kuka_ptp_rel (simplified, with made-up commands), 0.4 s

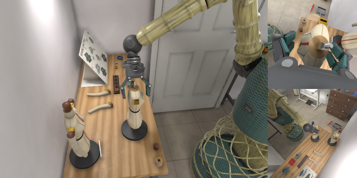R joints 152 -3 -6 95 -136 63 -109, 787 -128 1050, 8 54 -84, 99 -14 0, 99. Torso joints 485. Base. Camera 953 426 1614, -20 -71 -67, -96 27 0

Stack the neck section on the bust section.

PTP_REL {A1 0.35, A2 0.06, A3 -0.28, A4 -0.37, A5 -0.25, A6 0.70, A7 0.31}
